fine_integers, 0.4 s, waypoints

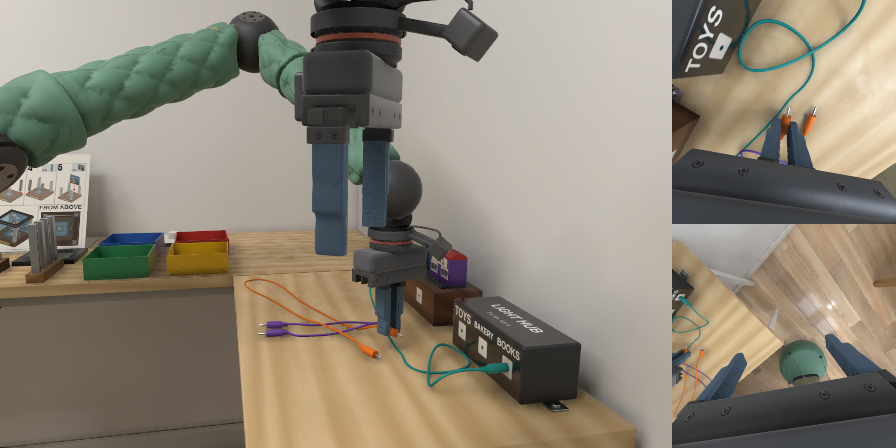R 739 48 258, 0 0 -100, 0 -100 0, 110. L 690 420 38, 0 -1 -100, -59 -81 1, 11. Base. Camera 847 -340 325, -30 94 -17, 95 31 0
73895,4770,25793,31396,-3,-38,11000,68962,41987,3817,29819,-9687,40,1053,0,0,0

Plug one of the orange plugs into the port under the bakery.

73811,4820,25856,31389,-2,-29,11000,62544,55173,6040,31247,-3068,-166,0,-2,-6,-4
